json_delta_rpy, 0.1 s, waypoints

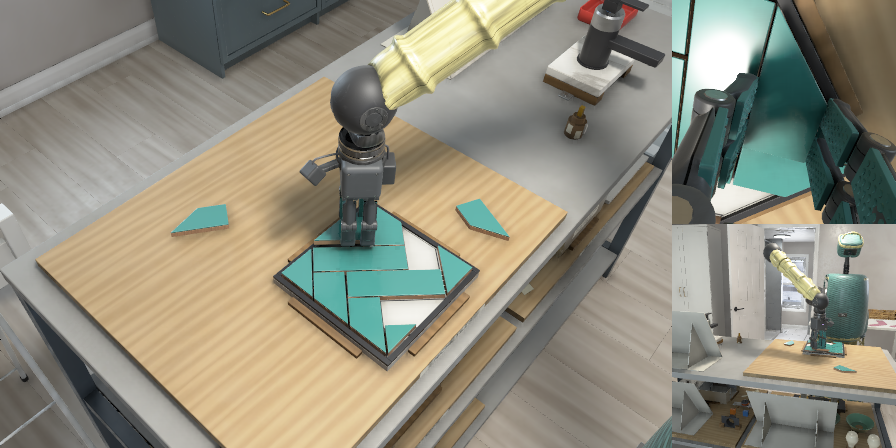R 676 -120 930, 0 1 -100, 72 -70 -1, 46. Base. Camera 244 398 1675, 45 -49 -74, -72 -69 2

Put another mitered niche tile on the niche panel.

{"arm": {"position": {"x": -0.7, "y": -0.1, "z": -1.9}, "rotation": {"roll": 0.1, "pitch": 0.0, "yaw": 0.0}, "grip": 0.32}}
